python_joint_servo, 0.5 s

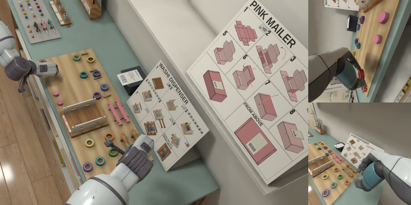R joints 110 68 -86 95 105 -53 5, 755 -346 295, -12 29 -95, 92 40 0, 26, tips 21 35 153, 30 81 155, 6 81 155. L joints 102 59 -114 121 10 -83 57, 643 358 54, 16 69 -71, -97 23 0, 19, tips 21 -30 153, 23 -86 155, 9 -54 85. Torso joints 475. Base. Camera 403 -839 1388, 39 48 -79, 88 -45 16
right.servo_j([1.926, 1.187, -1.503, 1.656, 1.825, -0.924, 0.079])
right.gripper.move(0.026)
right.move_thumb(0.021, 0.035, 0.153)
right.move_index(0.030, 0.081, 0.155)
right.move_middle(0.006, 0.081, 0.155)
left.servo_j([1.775, 1.025, -1.997, 2.115, 0.170, -1.451, 0.998])
left.gripper.move(0.019)
left.move_thumb(0.021, -0.030, 0.153)
left.move_index(0.023, -0.086, 0.155)
left.move_middle(0.009, -0.054, 0.085)
torso.move(0.475)
base.move(0.000, 0.000, 0.000)

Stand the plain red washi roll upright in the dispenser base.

right.servo_j([1.925, 1.186, -1.504, 1.655, 1.824, -0.924, 0.079])
right.move_middle(0.006, 0.082, 0.155)
left.servo_j([1.832, 1.023, -1.812, 2.132, 0.593, -1.206, 1.160])
left.gripper.move(0.004)
left.move_thumb(0.023, -0.040, 0.151)
left.move_index(0.024, -0.076, 0.152)
left.move_middle(0.009, -0.055, 0.079)
